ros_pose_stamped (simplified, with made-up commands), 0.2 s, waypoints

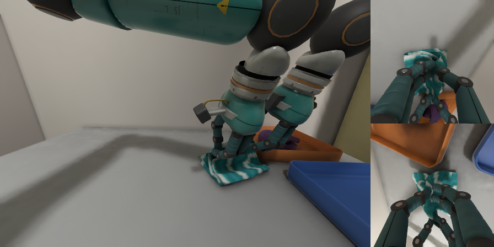R 499 -134 67, 31 28 -91, -85 -36 -39, 0, tips 0 -11 145, 12 7 146, -12 4 147. L 458 -46 66, 41 13 -90, 83 36 43, 0, tips 0 10 146, 12 -3 146, -12 -2 147. Base. Head 6 17. Camera 195 10 207, 95 10 -29, 10 -99 0
right_pose: {position: {x: 0.4992, y: -0.1344, z: 0.0668}, orientation: {x: -0.822, y: 0.528, z: -0.056, w: 0.204}}
right_gripper: {position: 0.0000}
right_thumb: {thumb_x: 0.0000, thumb_y: -0.0111, thumb_z: 0.1455}
right_index: {index_x: 0.0115, index_y: 0.0069, index_z: 0.1462}
right_middle: {middle_x: -0.0115, middle_y: 0.0037, middle_z: 0.1469}
left_pose: {position: {x: 0.4577, y: -0.0460, z: 0.0662}, orientation: {x: 0.540, y: 0.811, z: 0.173, w: 0.140}}
left_gripper: {position: 0.0000}
left_thumb: {thumb_x: 0.0000, thumb_y: 0.0103, thumb_z: 0.1457}
left_index: {index_x: 0.0115, index_y: -0.0025, index_z: 0.1460}
left_middle: {middle_x: -0.0115, middle_y: -0.0023, middle_z: 0.1471}
base: {forward: 0.0000, left: 0.0000, turn_left: 0.000}
head: {pan: 0.102, tilt: 0.298}

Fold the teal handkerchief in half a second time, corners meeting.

right_pose: {position: {x: 0.5159, y: -0.1294, z: 0.0594}, orientation: {x: -0.815, y: 0.520, z: -0.081, w: 0.243}}
right_thumb: {thumb_x: 0.0000, thumb_y: 0.0013, thumb_z: 0.1398}
right_index: {index_x: 0.0115, index_y: -0.0012, index_z: 0.1427}
right_middle: {middle_x: -0.0115, middle_y: -0.0077, middle_z: 0.1422}
left_pose: {position: {x: 0.4733, y: -0.0401, z: 0.0593}, orientation: {x: 0.535, y: 0.801, z: 0.212, w: 0.164}}
left_thumb: {thumb_x: 0.0000, thumb_y: -0.0030, thumb_z: 0.1397}
left_index: {index_x: 0.0115, index_y: 0.0061, index_z: 0.1418}
left_middle: {middle_x: -0.0115, middle_y: 0.0087, middle_z: 0.1420}
base: {forward: -0.0006, left: -0.0002, turn_left: 0.000}
